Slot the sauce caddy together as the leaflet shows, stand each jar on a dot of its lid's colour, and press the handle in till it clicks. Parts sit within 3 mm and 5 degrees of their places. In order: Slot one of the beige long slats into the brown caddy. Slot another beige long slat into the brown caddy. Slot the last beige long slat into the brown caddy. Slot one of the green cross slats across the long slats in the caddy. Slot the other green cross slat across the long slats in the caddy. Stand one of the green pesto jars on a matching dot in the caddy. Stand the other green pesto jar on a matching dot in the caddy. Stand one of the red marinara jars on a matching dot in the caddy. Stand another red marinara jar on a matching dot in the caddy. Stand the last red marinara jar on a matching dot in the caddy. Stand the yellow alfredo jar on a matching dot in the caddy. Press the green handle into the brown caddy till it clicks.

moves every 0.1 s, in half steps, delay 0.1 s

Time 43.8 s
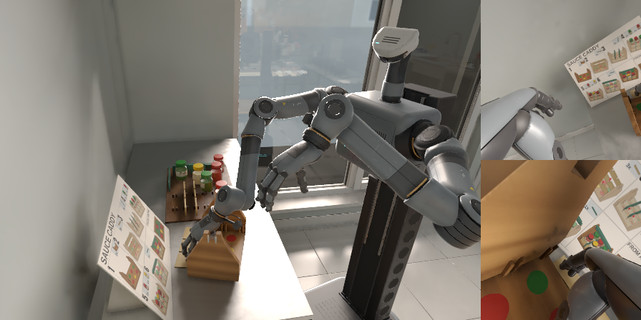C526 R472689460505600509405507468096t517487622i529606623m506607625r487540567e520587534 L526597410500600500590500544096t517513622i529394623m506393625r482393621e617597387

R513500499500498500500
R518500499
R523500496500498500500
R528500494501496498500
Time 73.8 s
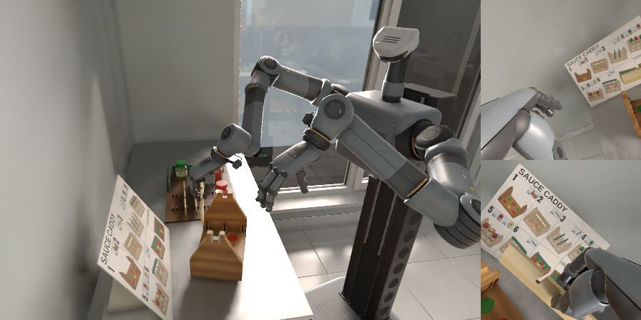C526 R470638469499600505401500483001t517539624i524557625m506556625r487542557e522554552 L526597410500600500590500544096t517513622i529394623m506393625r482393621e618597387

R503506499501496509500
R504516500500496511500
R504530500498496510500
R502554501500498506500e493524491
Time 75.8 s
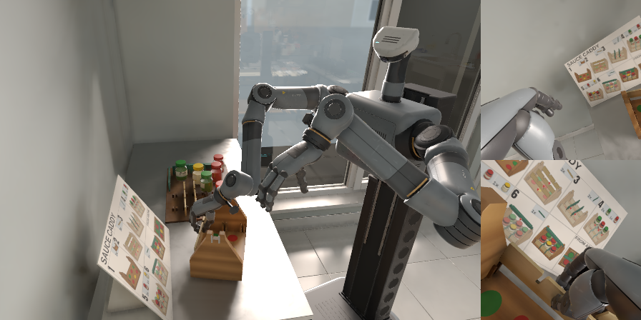C526 R469672469492599506400492501001t517538624i524556624m506555625r486543557e519576540 L526597410500600500590500544096t517513622i529394623m506393625r482393621e618597387

R500506500503502497500
R500512500501502496500
R500518500
R499522502
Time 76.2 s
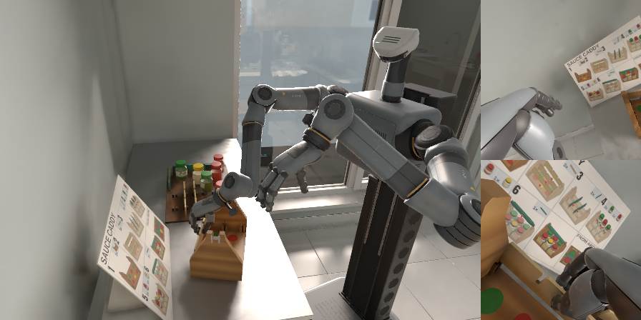C526 R469674469494600508400494501001t517538624i524556624m506555625r486543557e519577539 L526597410500600500590500544096t517513622i529394623m506393625r482393621e618597387

R502526501e502512490
R502530501
R500532500
R500530500
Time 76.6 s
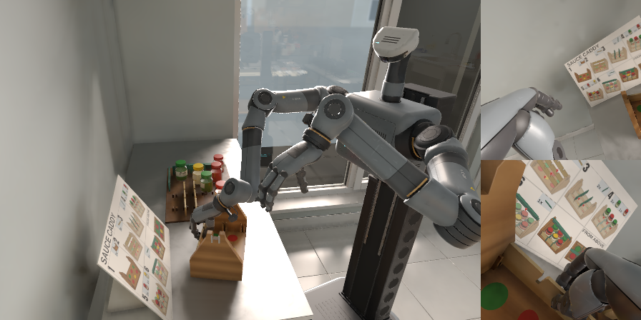C526 R469680470494600508400494501001t517538624i524556624m506555625r486543557e519580538 L526597410500600500590500544096t517513622i529394623m506393625r482393621e617597387

R500522500
hold
R500502500
hold
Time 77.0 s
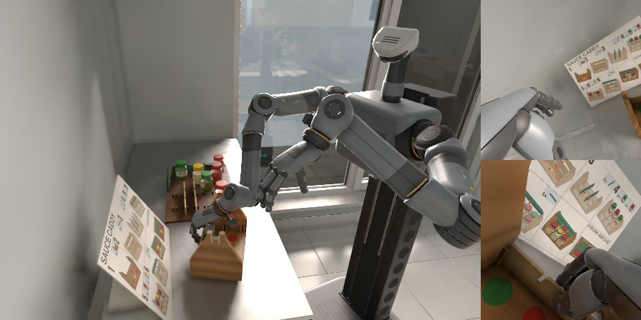C526 R469684470494600508400494501001t517538624i524556624m506555625r486543557e519584537 L526597410500600500590500544096t517513622i529394623m506393625r482393621e617597387

hold
Rt501512496i500494498m500494497
Rt500504499i500498499m500498499
Rt500499500i500501500m500501500
Rt500499500i500501500m500501500
Rt500498500i500502500m500502500
Rt500498500i500502500m500502500
Rt500494500i501505500m500506500r500499501
Rm500506500r500499505
Rr500497507
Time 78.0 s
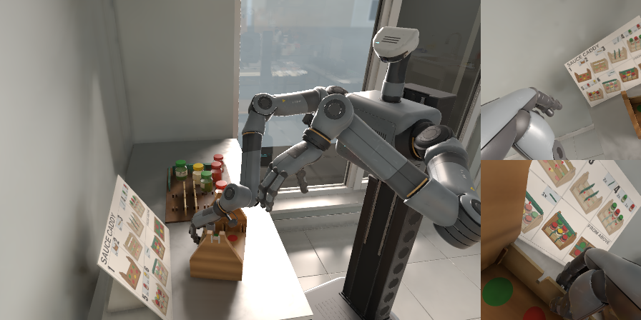C526 R469684469494600508400494501009t517534624i525560624m506559625r486543557e519584537 L526597410500600500590500544096t517513622i529394623m506393625r482393621e617597387

Rr500498507
R500496500
R500480500r500500503
R500458500
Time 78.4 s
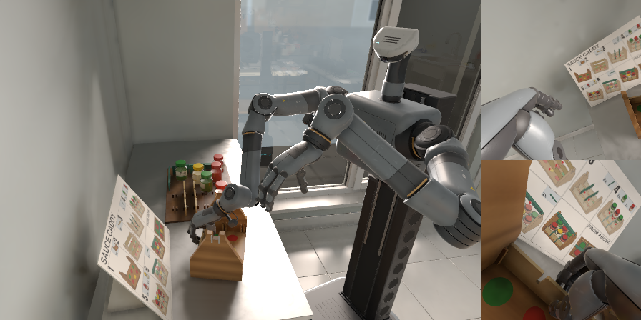C526 R469684469494600508400494501017t517530624i525563624m506564625r487540565e519584537 L526597410500600500590500544096t517513622i529394623m506393625r482393621e617597387

R499436502e498452510
R500426506
R489434532501498498500
R478454560499494497500
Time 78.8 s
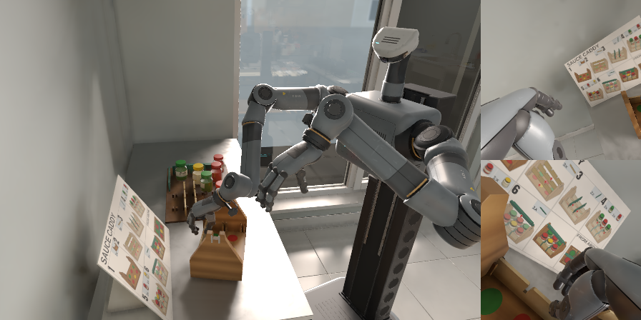C526 R469672470494600508400494501017t517530624i525563624m506564625r487540567e519575540 L526597410500600500590500544096t517513622i529394623m506393625r482393621e617597387

R469482582497492497500
R465504594497492497500e500484575
R463516597499492497500
R462514595499492497500
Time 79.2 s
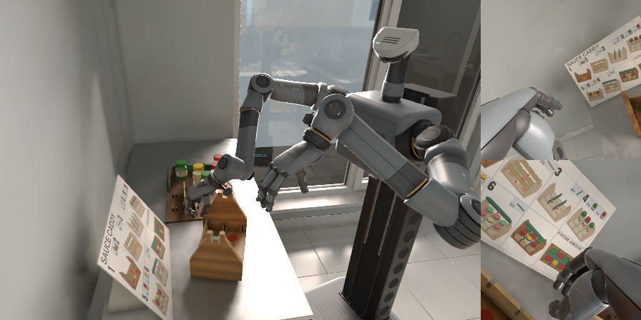C526 R463667486495600506400495496017t517530624i525563624m506564625r487540567e518569555 L526597410500600500590500544096t517513622i529394623m506393625r482393621e617597387

R466516594497492497500
R466516596497492497500e514514579
R463516597497492497500
R461514596496494499500
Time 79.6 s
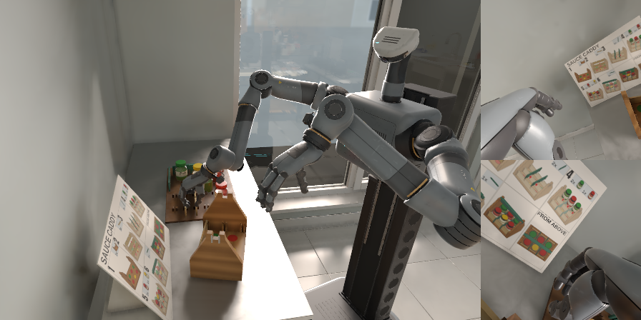C526 R455670506497600504401497490017t517530624i525563624m506564625r487540567e520570571 L526597410500600500590500544096t517513622i529394623m506393625r482393621e617597387

R464514595496492499500
R465514594497492497500
R468512586497492497500
R471510579498494499500
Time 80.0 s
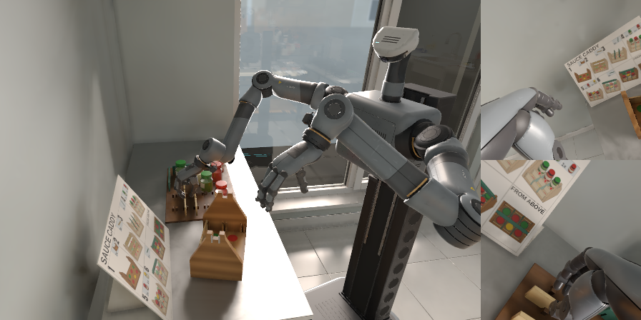C526 R447673527499600502401499484017t517530624i525563624m506564625r487540567e524573583 L526597410500600500590500544096t517513622i529394623m506393625r482393621e618597387

R477510562498496499500
R482506545498496499500
R491502522
hold
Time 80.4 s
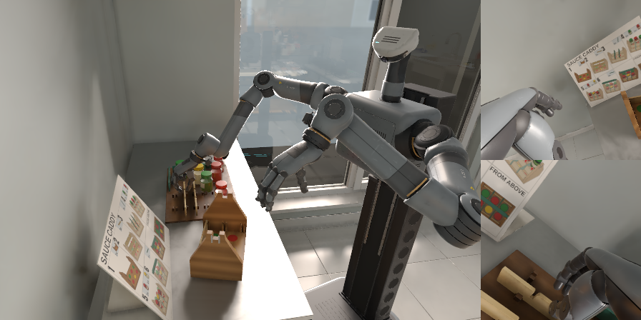C526 R442675540500600500402500480017t517530624i525563624m506564625r487540567e526574588 L526597410500600500590500544096t517513622i529394623m506393625r482393621e618597387

hold
R500500500
R500502500
R500512500500502500500
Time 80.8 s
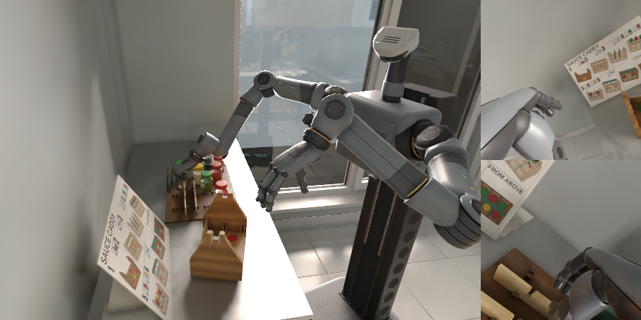C526 R442675541500600500402500480017t517530624i525563624m506564625r487540567e526574588 L526597410500600500590500544096t517513622i529394623m506393625r482393621e618597387

R501524498
R501532498
R501534498
R500532500
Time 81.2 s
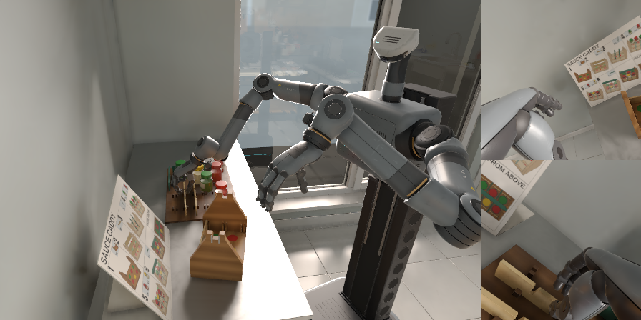C526 R442680541500600500402500481017t517530624i525563624m506564625r487540567e525577587 L526597410500600500590500544096t517513622i529394623m506393625r482393621e618597387

R500528500
R500516500
hold
hold
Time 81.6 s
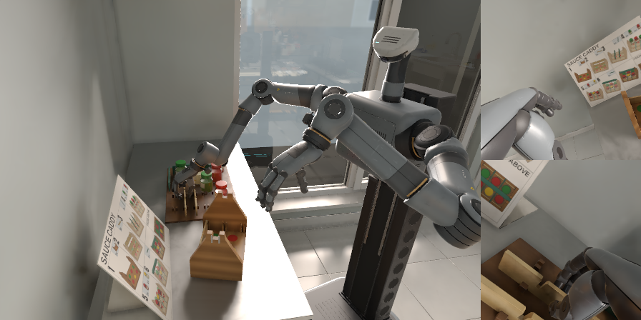C526 R442686541500600500402500481017t517530624i525563624m506564625r487540567e525582586 L526597410500600500590500544096t517513622i529394623m506393625r482393621e618597387

hold
Rt500506500i500496501m500494500
hold
Rt500506500i499494500m500494500
Rt500506499i499492499m500494499
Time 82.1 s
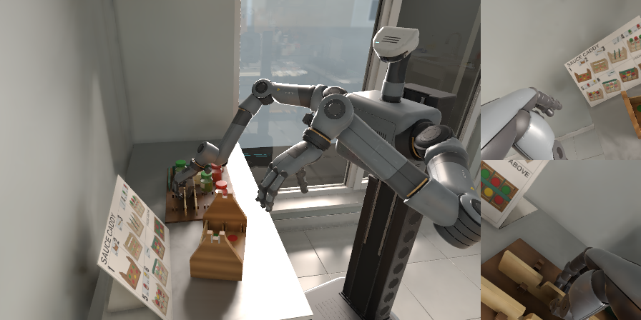C526 R442686541500600500402500481009t517534624i525561625m506559625r487540567e525582586 L526597410500600500590500544096t517513622i529394623m506393625r482393621e618597387

Rt500500499i499493499m500494499
Rt500504499i500498499m500498499
Rt501511497i500497498m500497498r500500498
Rt502518494i500496498m500496497r500500497
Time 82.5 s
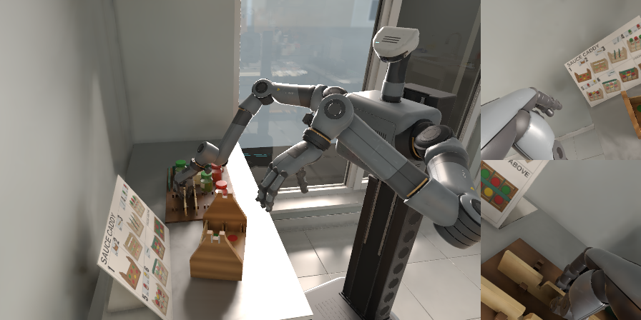C526 R442685541500600500402500481003t516535624i524554625m506555625r487540567e525582586 L526597410500600500590500544096t517513622i529394623m506393625r482393621e618597387

R502490501t502517494i499493497m500493496r500500497
R500472500r500500497
R502454494i499492497r500500497
R509444484r500500497
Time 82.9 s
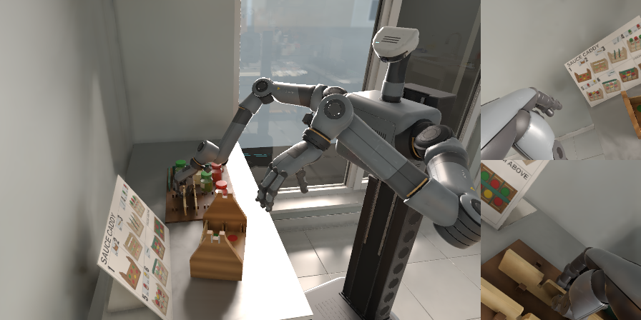C526 R442683541500600500402500481001t516538623i524555624m506555624r487540563e525580587 L526597410500600500590500544096t517513622i529394623m506393625r482393621e618597387

R522442468r500500497
R537448441501500498500e503462497
R546452424r500501497e501466492
R549452416e499470487
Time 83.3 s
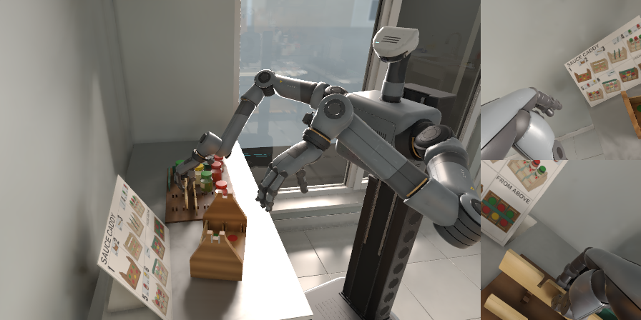C526 R446671534500600500402500481001t516538623i524555624m506555624r487540559e527572588 L526597410500600500590500544096t517513622i529394623m506393625r482393621e617597387

R550450414500502500500e496476483
R550450414m500493497r500501499e494478478
R549450416e493476474
R551452417e492478471
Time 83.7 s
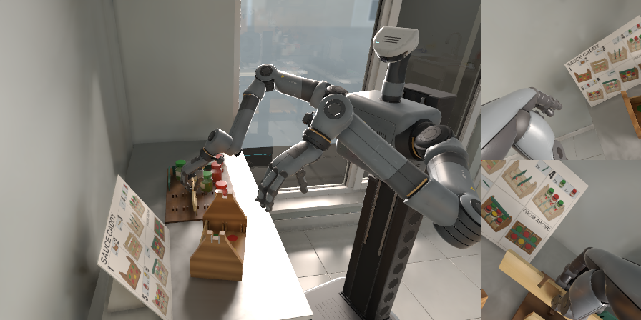C526 R456661516500600500402500482001t516538623i524555624m506555624r487541557e526566585 L526597410500600500590500544096t517513622i529394623m506393625r482393621e617597387

R549452416e492476467
R549450416e490476460
R551450417e492474456
R549450416500502500500
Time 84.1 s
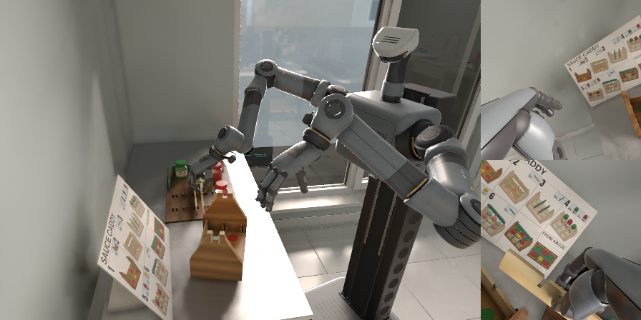C526 R467650498500600500402500482001t516538623i524555624m506555624r487542557e525561578 L526597410500600500590500544096t517513622i529394623m506393625r482393621e617597387

R548452418
R549450416
R548454418e497476443
R546462424e499478439
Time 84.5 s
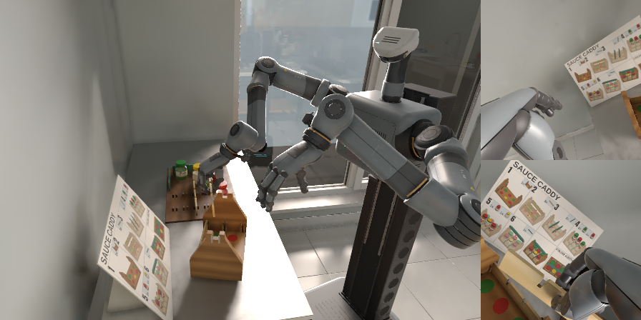C526 R478639480500600500401500483001t516538623i524555624m506555624r487542557e523557568 L526597410500600500590500544096t517513622i529394623m506393625r482393621e617597387

R537482441e498490452
R519512469e496506468
R504526489
R500518500
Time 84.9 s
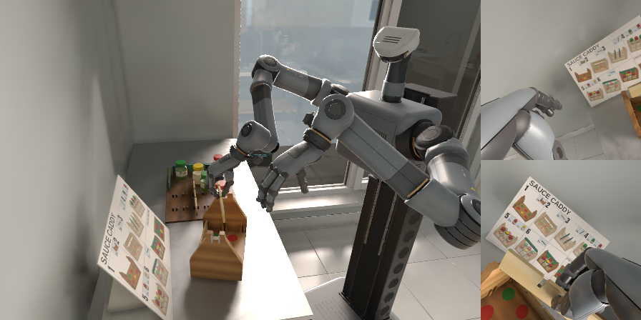C526 R485636467500600500401500483001t516538623i524555624m506555624r487542557e522554557 L526597410500600500590500544096t517513622i529394623m506393625r482393621e618597387

hold
hold
hold
hold
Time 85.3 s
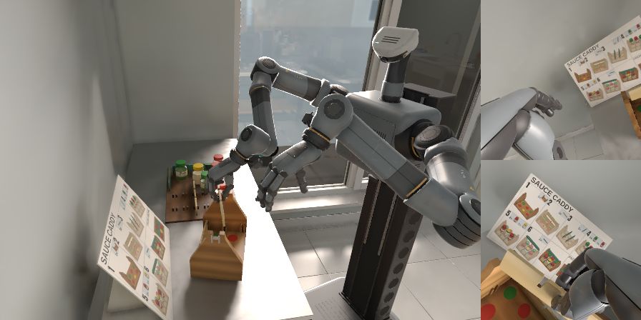C526 R485638467500600500401500483001t516538623i524555624m506555624r487542557e522556557 L526597410500600500590500544096t517513622i529394623m506393625r482393621e617597387

R500502500499502504500
R501508498497502507500
R503522499498502510500
R504538500499502508500
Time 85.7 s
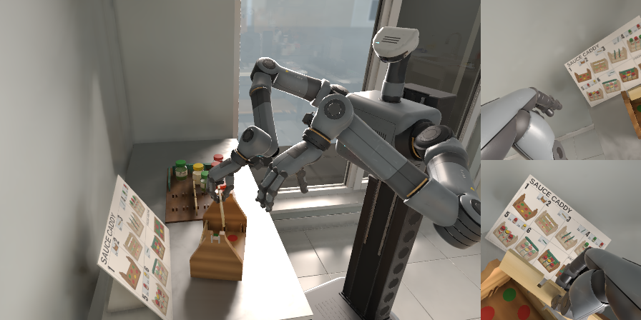C526 R485639467498600499401498484001t516538623i524555624m506555624r487542557e522556556 L526597410500600500590500544096t517513622i529394623m506393625r482393621e617597387

R503558499
R498572499499500502500e490536483
R500580500e491536479
R499578502
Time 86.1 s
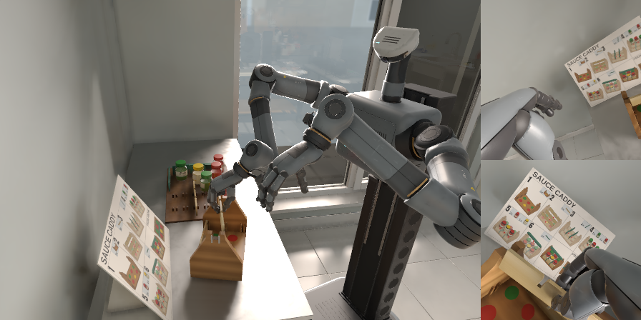C526 R486651467493600499401493484001t516538623i524555624m506555624r487542557e520563553 L526597410500600500590500544096t517513622i529394623m506393625r482393621e617597387

R501570503500506500500
R500560500500512500500
R501542498499514502500
R500526500499516502500
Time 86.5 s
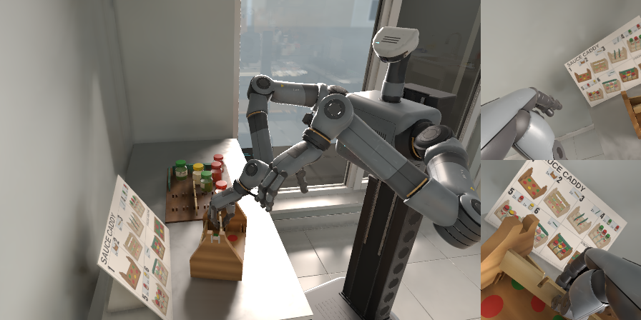C526 R486666467493600499401493489001t516538623i524555624m506555624r487542557e518572549 L526597410500600500590500544096t517513622i529394623m506393625r482393621e617597387

R500516500500516500500
R502514501500514500500e502508479
R502510501500512500500
R500508500500512500500
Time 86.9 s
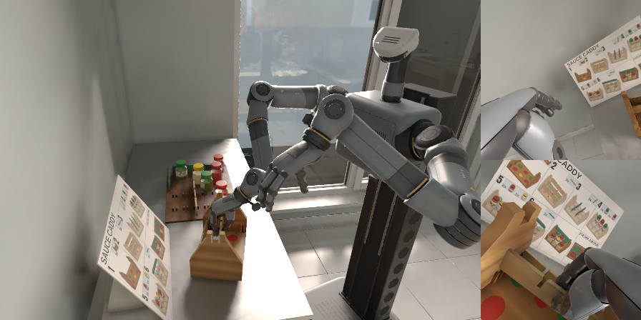C526 R486671467493600500400493500001t516538623i524555624m506555624r487542557e518575545 L526597410500600500590500544096t517513622i529394623m506393625r482393621e617597387

hold
hold
hold
R502506501
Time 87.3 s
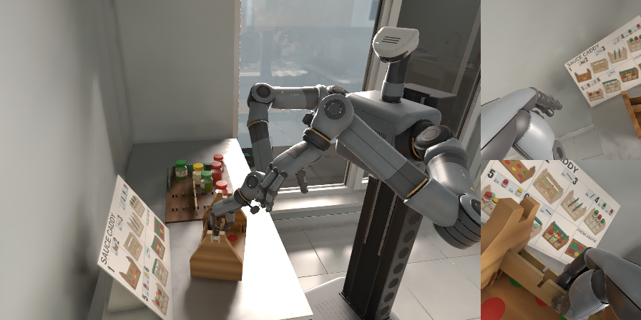C526 R486672467493600500400493505001t516538623i524555624m506555624r487542557e518576543 L526597410500600500590500544096t517513622i529394623m506393625r482393621e617597387

R502514501t503515495r500501500
R501520503
R499520502
R500522500
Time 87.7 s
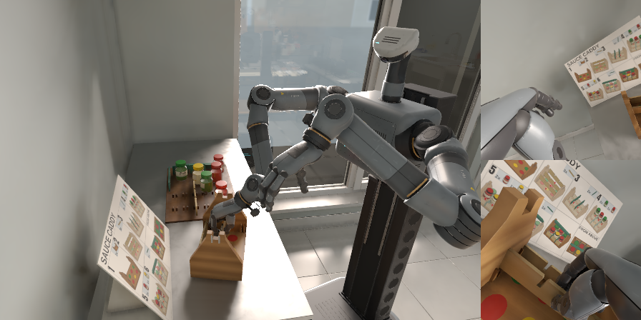C526 R486675467493600500400493505001t517538623i524556624m506555624r486543557e518578543 L526597410500600500590500544096t517513622i529394623m506393625r482393621e617597387

R500526500
R500530500
R500530500
R500524500e502512490
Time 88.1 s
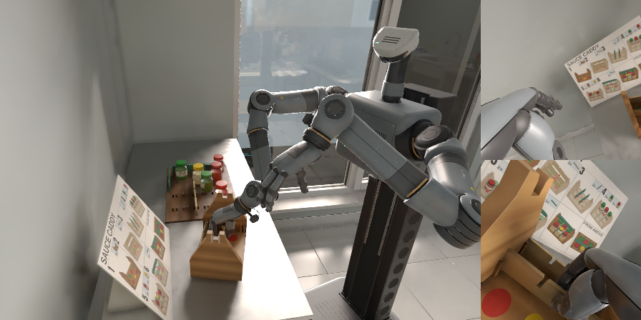C526 R486681467493600500400493505001t517538623i524556624m506555624r486543557e518582541 L526597410500600500590500544096t517513622i529394623m506393625r482393621e617597387

R500518500
R500510500
hold
hold
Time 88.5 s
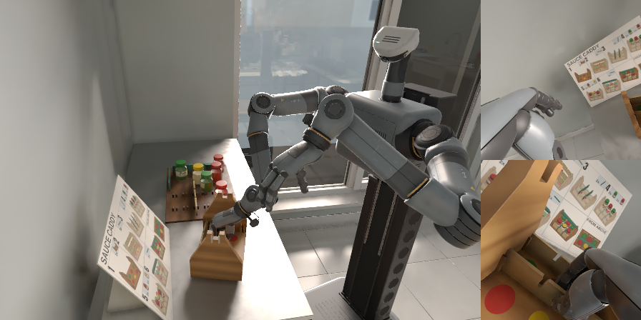C526 R486684467493600500400493505001t517538623i524556624m506555624r486543557e519585540 L526597410500600500590500544096t517513622i529394623m506393625r482393621e618596387

hold
Rt502511496i500494498m500495498
Rt501504499i500498499m500498499
Rt500499500i500501500m500501500
Rt500499500i500501500
Rt500498500i500502500m500502500
Rt500498500i500502500m500503500
Rt500495500i501506500m500506500r500499501
Rt500495500r500499505
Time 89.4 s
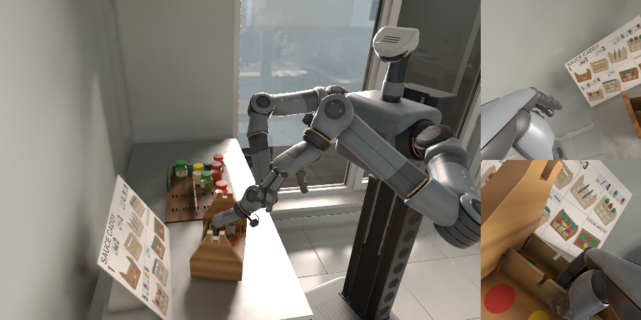C526 R486685467493600500400493505007t517535624i524558625m506558625r486543557e519585540 L526597410500600500590500544096t517513622i529394623m506393625r482393621e618597387

Rr500497506
Rm500502500r500498506
R500496500m500501500r500499505
R502478501
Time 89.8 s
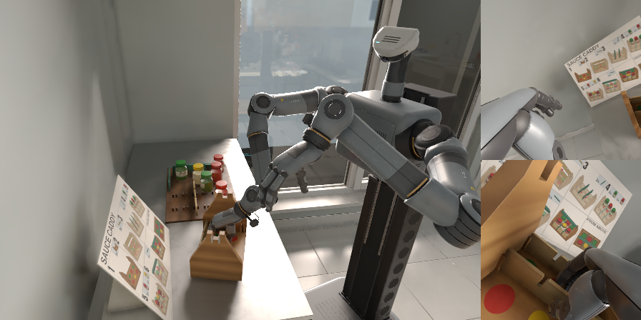C526 R486684467493600500400493505016t517530624i525563625m506563625r487540563e519585540 L526597410500600500590500544096t517513622i529394623m506393625r482393621e618596387

R500456500
R500434500r500500501e498458516
R495424507e499448519
R474432526501498498500e498452536
